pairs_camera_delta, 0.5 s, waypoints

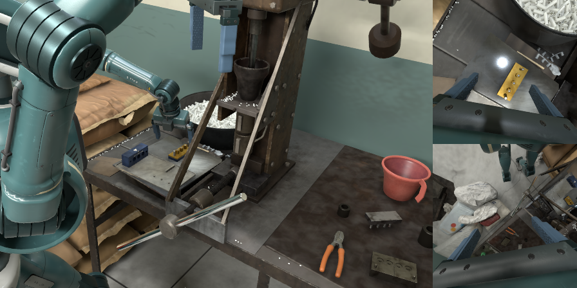R -10 -151 677, -6 87 49, -41 -47 78, 110. L -144 -21 1420, 3 68 73, 97 17 -20, 110. Base. Camera 800, 6 -87 -49

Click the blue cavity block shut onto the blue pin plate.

R: position x=+0 y=+0 z=+0 | L: position x=-51 y=+3 z=-25 rotation rx=-16.4 ry=-24.3 rz=-13.3 | base forward=+0 left=+0 turn_left=+0.0
